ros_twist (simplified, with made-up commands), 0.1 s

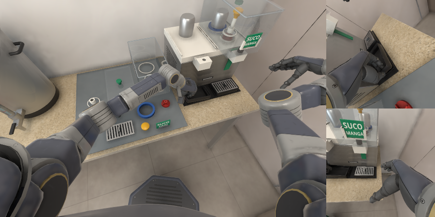R 589 -438 206, -3 50 -87, 100 5 0, 96, tips 15 -12 123, 21 106 124, 4 106 125, -13 107 122, -28 104 102. L 580 -70 38, 20 9 -98, -34 94 2, 4, tips 15 -38 124, 22 -57 125, 6 -57 125, -10 -43 56, -22 -42 51. Base. Head 6 57. Camera 104 5 640, 54 5 -84, 10 -100 0

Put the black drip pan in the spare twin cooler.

right_twist: {linear: {x: 0.000, y: 0.000, z: 0.000}, angular: {x: 0.00, y: 0.00, z: 0.00}}
right_gripper: {position: 0.096}
right_thumb: {thumb_x: 0.000, thumb_y: 0.000, thumb_z: 0.000}
right_index: {index_x: 0.000, index_y: 0.000, index_z: 0.000}
right_middle: {middle_x: 0.000, middle_y: 0.000, middle_z: 0.000}
right_ring: {ring_x: 0.000, ring_y: 0.000, ring_z: 0.000}
right_little: {little_x: 0.000, little_y: 0.000, little_z: 0.000}
left_twist: {linear: {x: 0.025, y: -0.014, z: -0.010}, angular: {x: 0.02, y: 0.02, z: 0.14}}
left_gripper: {position: 0.000}
left_thumb: {thumb_x: 0.000, thumb_y: 0.000, thumb_z: 0.000}
left_index: {index_x: 0.000, index_y: 0.000, index_z: 0.000}
left_middle: {middle_x: 0.000, middle_y: 0.000, middle_z: 0.000}
left_ring: {ring_x: 0.000, ring_y: 0.000, ring_z: 0.000}
left_little: {little_x: 0.000, little_y: 0.000, little_z: 0.000}
cmd_vel: {linear: {x: 0.000, y: 0.000}, angular: {z: 0.00}}
head: {pan: 0.00, tilt: 0.00}
